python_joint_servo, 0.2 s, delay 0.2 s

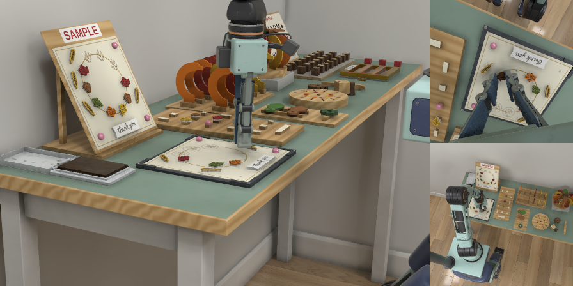R joints -16 30 -9 126 11 25 -37, 411 55 43, 0 0 -100, -59 81 0, 18. Torso joints 334. Base. Camera -104 1221 401, 42 -86 -28, -90 -45 2
arm.servo_j([-0.282, 0.517, -0.157, 2.197, 0.184, 0.437, -0.651])
arm.gripper.move(0.018)
torso.move(0.334)
base.move(0.000, 0.000, 0.000)

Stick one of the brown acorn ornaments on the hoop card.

arm.servo_j([-0.273, 0.520, -0.148, 2.197, 0.171, 0.434, -0.634])
arm.gripper.move(0.014)
